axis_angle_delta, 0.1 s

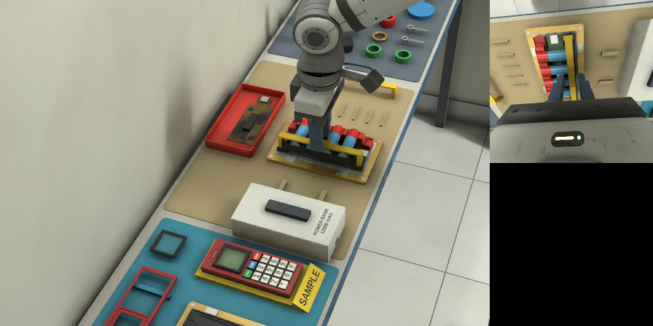R 616 65 58, -1 0 -100, 8 100 0, 26. Camera 387 948 896, 28 -66 -70, -95 -32 -7

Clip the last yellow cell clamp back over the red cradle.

position: -0.2 -0.9 1.3
